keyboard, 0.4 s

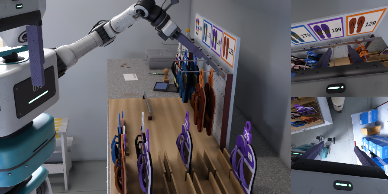R -231 227 612, 0 100 0, -28 0 -96, 128. L 196 318 1295, 76 64 9, 10 3 -99, 68. Base. Camera 1572, 0 36 93, 100 -1 0

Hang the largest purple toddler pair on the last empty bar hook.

L> d16 f7 s97 k1 j1
